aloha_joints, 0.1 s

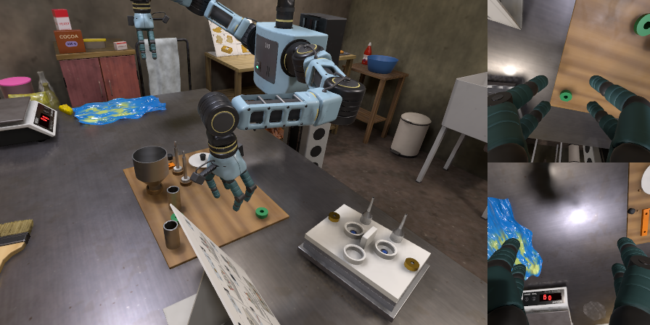R joints 124 30 -107 74 -63 99 132, 526 -169 334, 0 0 -100, 0 100 0, 112, tips 19 -66 131, 19 66 131, -19 66 131, -19 -66 131. L joints 69 80 -65 80 -90 102 -63, 413 517 144, -16 -8 -98, 46 -89 0, 48, tips 19 32 131, 19 -32 131, -19 -32 131, -19 32 131. Torso joints 677. Base. Camera 587 1038 578, -31 -79 -53, -94 34 4
[1.197, 1.395, -1.139, 1.397, -1.564, 1.785, -1.101, 0.43, 0.019, 0.032, 0.131, 0.019, -0.032, 0.131, -0.019, -0.032, 0.131, -0.019, 0.032, 0.131, 2.156, 0.527, -1.866, 1.294, -1.096, 1.724, 2.300, 1.00, 0.019, -0.066, 0.131, 0.019, 0.066, 0.131, -0.019, 0.066, 0.131, -0.019, -0.066, 0.131, 0.677, 0.000, 0.000, 0.000]

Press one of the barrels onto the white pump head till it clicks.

[1.219, 1.226, -1.129, 1.249, -1.653, 1.716, -0.916, 0.43, 0.019, 0.032, 0.131, 0.019, -0.033, 0.131, -0.019, -0.032, 0.131, -0.019, 0.033, 0.131, 2.156, 0.527, -1.866, 1.294, -1.095, 1.724, 2.300, 1.00, 0.019, -0.066, 0.131, 0.019, 0.066, 0.131, -0.019, 0.066, 0.131, -0.019, -0.066, 0.131, 0.677, 0.000, 0.000, 0.000]
